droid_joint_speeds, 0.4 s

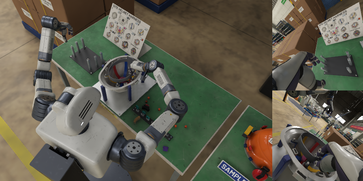R joints 74 14 -82 61 118 -48 -57, 625 84 954, 2 29 -96, 9 95 29, 0, tips 15 42 124, 23 54 126, 7 55 125, -10 42 56, -22 42 51. L joints 47 46 4 80 35 -95 2, 599 551 1094, 0 0 -100, -96 -26 0, 55, tips 15 -12 125, 24 -82 126, 6 -82 125, -10 -40 66, -22 -39 59. Torso joints 729. Base. Camera -177 -377 2113, 50 27 -83, 47 -88 0

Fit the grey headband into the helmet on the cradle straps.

[0.00, 0.00, 0.00, 0.00, 0.00, 0.00, 0.00, 0.95, -0.007, -0.064, 0.023, 0.007, 0.042, 0.013, 0.003, 0.037, 0.013, 0.001, -0.002, 0.001, 0.000, 0.000, 0.000, 0.00, 0.00, 0.00, 0.00, 0.00, 0.00, 0.00, 0.42, 0.000, 0.000, 0.000, 0.000, 0.000, 0.000, 0.000, 0.000, 0.000, 0.000, 0.000, 0.000, 0.000, 0.000, 0.000, 0.000, 0.000, 0.000, 0.000]
